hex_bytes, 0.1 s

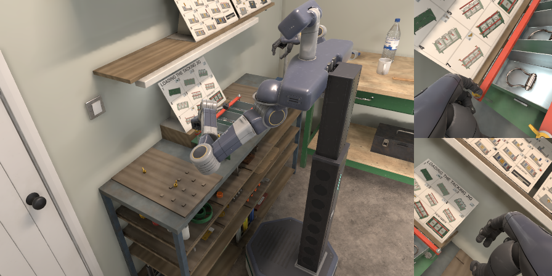R 346 640 1687, -46 87 16, -82 -48 29, 30, tips 15 24 125, 24 69 125, 6 69 125, -10 40 66, -21 40 59. L -81 880 1314, 0 100 0, 44 0 -90, 53, tips 15 -2 125, 17 -97 125, 7 -43 74, -10 -40 66, -21 -39 60. Base. Camera 1038, -4 57 82, 100 7 0

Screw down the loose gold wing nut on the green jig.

800800800800800800AF78008008008008008008008008008008008008008008007B17EF8018008008007C68008008007FE80F802800800800800800800800800800800800800
